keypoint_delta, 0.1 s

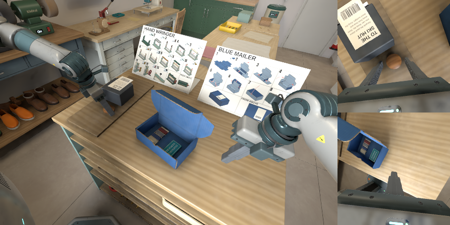R 201 425 259, -24 95 20, 91 29 -29, 0. L -265 548 586, 21 96 18, 64 1 -77, 80. Base. Camera 576, 4 69 72, 100 -6 0

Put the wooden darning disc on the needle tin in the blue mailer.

R500500500 L500500500481499521517500478
